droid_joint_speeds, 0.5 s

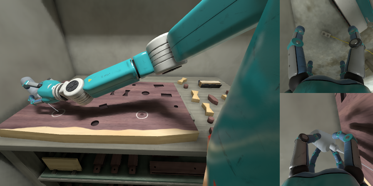R joints 49 30 -69 67 -51 -27 -2, 676 -128 912, 92 36 -15, -38 77 -50, 37, tips 0 -28 123, 29 0 123, 0 23 123, -29 0 122. L joints -8 34 -66 56 -164 22 -38, 44 375 464, 0 0 -100, 0 -100 0, 126, tips 0 73 123, 73 0 123, 0 -73 123, -73 0 123. Torso joints 508. Base. Head -52 30. Camera 132 -71 1126, 53 -68 -50, -79 -61 0

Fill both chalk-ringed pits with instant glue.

[0.01, 0.07, 0.00, 0.10, 0.11, -0.02, -0.05, 0.83, 0.000, -0.002, 0.002, 0.004, 0.000, 0.003, 0.000, 0.002, 0.002, -0.004, 0.000, 0.002, 0.00, 0.00, 0.00, 0.00, 0.00, 0.00, 0.00, 0.00, 0.000, 0.000, 0.000, 0.000, 0.000, 0.000, 0.000, 0.000, 0.000, 0.000, 0.000, 0.000, 0.000, 0.000, 0.000, 0.000, 0.00, 0.00]
